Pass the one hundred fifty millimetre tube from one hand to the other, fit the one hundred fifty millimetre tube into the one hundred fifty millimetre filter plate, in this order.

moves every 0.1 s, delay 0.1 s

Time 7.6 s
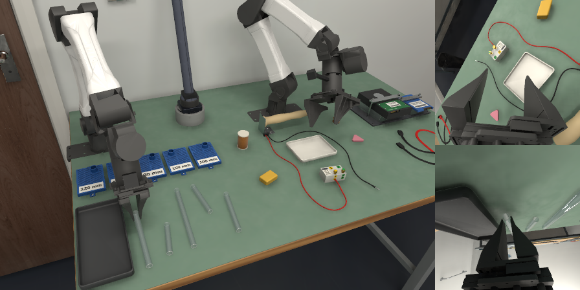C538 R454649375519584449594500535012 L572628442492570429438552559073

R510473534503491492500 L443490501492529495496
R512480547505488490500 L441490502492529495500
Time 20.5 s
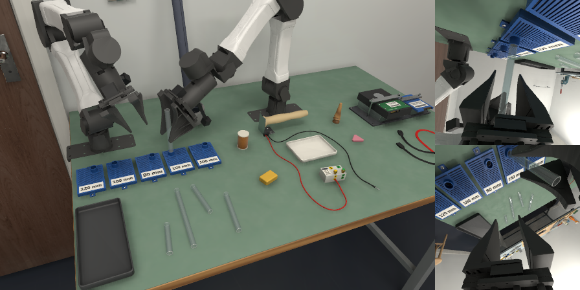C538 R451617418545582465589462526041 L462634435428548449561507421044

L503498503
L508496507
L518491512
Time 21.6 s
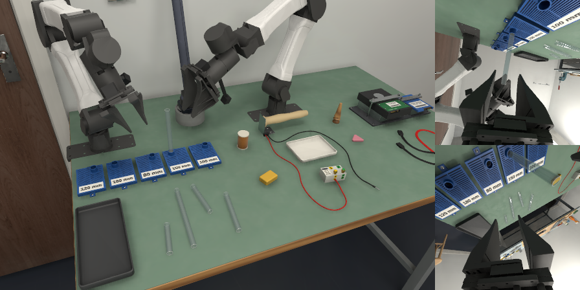C538 R451617418545582465589462526041 L478620447428547449560507421044

hold
hold
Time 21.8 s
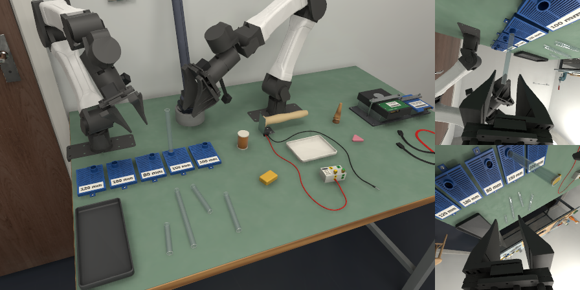C538 R451617417545582465589462526041 L478621446428547449560507421044

hold
hold
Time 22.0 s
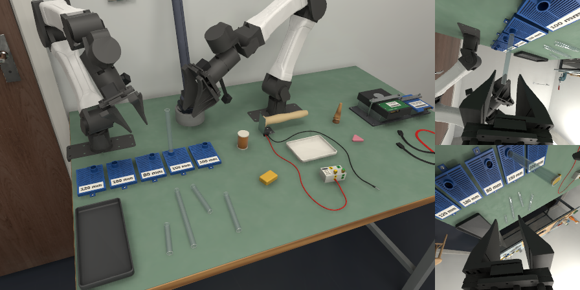C538 R451617418545582465589462526041 L478621446428547449560507421044

hold
hold
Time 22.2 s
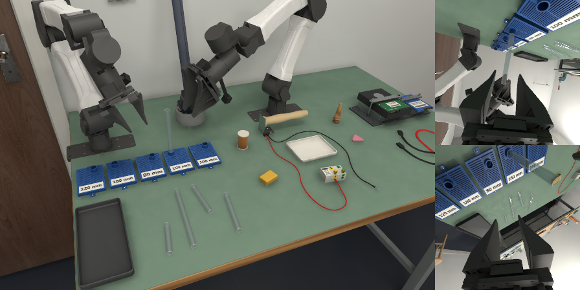C538 R451617418545582465589462526041 L478621446428547449560507421044

hold
hold
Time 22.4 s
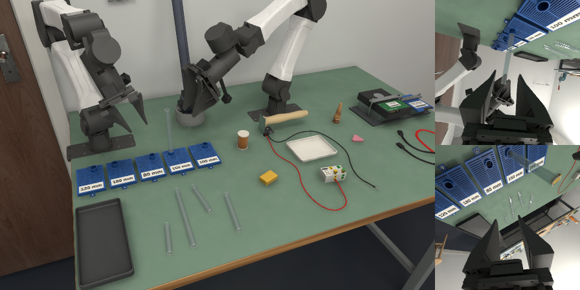C538 R451617418545582465589462526041 L478621446428547449560507421044

done
